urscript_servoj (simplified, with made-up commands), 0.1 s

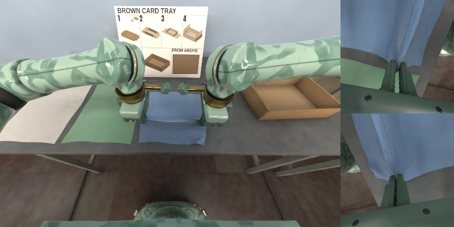R joints 122 36 -99 128 125 -99 35, 440 -113 67, 5 1 -100, 100 -6 5, 2. L joints 103 31 -79 123 130 -124 40, 453 94 67, 5 0 -100, -100 6 -5, 9. Torso joints 140. Base. Head 0 54. Camera 237 0 398, 58 0 -81, 0 -100 0
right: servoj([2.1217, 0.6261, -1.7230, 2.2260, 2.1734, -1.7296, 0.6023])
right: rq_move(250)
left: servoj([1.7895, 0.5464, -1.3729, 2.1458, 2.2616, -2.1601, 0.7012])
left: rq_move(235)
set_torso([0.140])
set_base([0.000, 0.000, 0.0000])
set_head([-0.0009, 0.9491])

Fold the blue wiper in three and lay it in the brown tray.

right: servoj([2.1735, 0.6249, -1.7041, 2.2011, 2.2174, -1.7582, 0.5810])
right: rq_move(255)
left: servoj([1.8497, 0.5438, -1.3590, 2.1240, 2.3017, -2.1775, 0.6949])
left: rq_move(245)
